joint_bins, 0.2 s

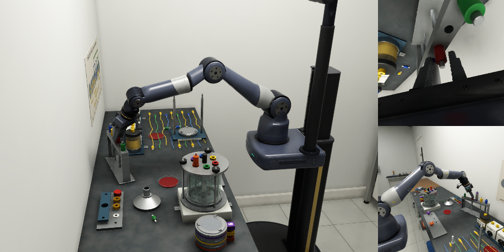R joints -8 65 36 -23 60 52, 783 33 1032, 40 -28 -88, 58 81 1, 30. Torso joints 582. Base. Camera 673 1534 1713, -12 -91 -39, -99 13 0

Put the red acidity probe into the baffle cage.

128 130 130 127 124 130 69 128 128 128 128
